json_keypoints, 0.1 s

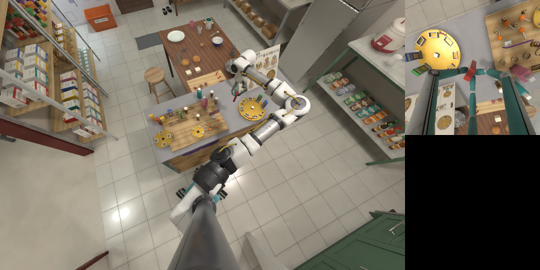R 262 -718 215, -2 -1 -100, 96 29 -2, 11, tips 0 -18 199, 7 5 197, -8 5 198. Base. Head -50 68. Camera 22 -55 1042, 24 -28 -93, -76 -65 0
{"arm": {"points": [264.2, -717.4, 334.7, 246.9, -722.8, 215.1, 277.0, -713.8, 214.5], "thumb": [0.0, -18.4, 199.4], "index": [6.6, 5.4, 197.5], "middle": [-7.8, 5.2, 197.7]}, "base": [0.0, 0.0, 0.000], "head": [-0.865, 1.186]}

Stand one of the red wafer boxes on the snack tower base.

{"arm": {"points": [241.7, -780.1, 315.2, 229.3, -783.7, 195.4, 249.0, -780.5, 195.0], "thumb": [0.0, -5.0, 195.3], "index": [5.5, -4.6, 195.4], "middle": [-8.5, -2.6, 196.6]}, "base": [0.0, 0.1, 0.000], "head": [-0.864, 1.186]}
